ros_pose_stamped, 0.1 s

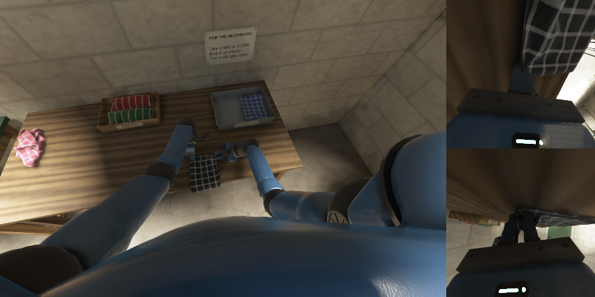R 513 -51 27, 20 77 -61, -95 0 -31, 17. L 535 68 24, -25 4 -97, -95 15 26, 2. Base. Camera 94 -12 884, 47 -9 -88, -19 -98 0
right_pose: {position: {x: 0.5131, y: -0.0507, z: 0.0272}, orientation: {x: -0.678, y: 0.586, z: 0.195, w: 0.399}}
right_gripper: {position: 0.0167}
left_pose: {position: {x: 0.5346, y: 0.0679, z: 0.0242}, orientation: {x: 0.645, y: -0.753, z: -0.097, w: 0.086}}
left_gripper: {position: 0.0022}
base: {forward: 0.0000, left: 0.0000, turn_left: 0.000}

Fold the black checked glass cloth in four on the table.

right_pose: {position: {x: 0.5103, y: -0.0621, z: 0.0292}, orientation: {x: -0.678, y: 0.586, z: 0.196, w: 0.399}}
left_pose: {position: {x: 0.5349, y: 0.0677, z: 0.0241}, orientation: {x: 0.645, y: -0.753, z: -0.097, w: 0.086}}
left_gripper: {position: 0.0000}
base: {forward: 0.0001, left: 0.0000, turn_left: 0.000}
